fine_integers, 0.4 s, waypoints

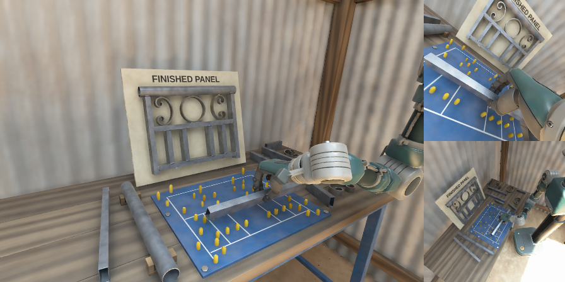R 438 -34 79, 27 -21 -94, 75 -57 34, 12, tips 15 29 124, 23 56 125, 6 56 125, -10 42 56, -22 42 51. Base. Camera 354 538 400, 37 -88 -30, -92 -39 3
43828,-3447,7936,25292,12512,2116,1194,1490,2887,12413,2309,5598,12503,611,5564,12550,-1005,4225,5620,-2196,4155,5083,0,0,0

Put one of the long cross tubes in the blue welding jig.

42347,-591,8053,27029,13528,890,35,1692,5578,11416,2094,4397,11973,508,4187,11845,-1011,4285,5563,-2133,4171,5140,4,4,0
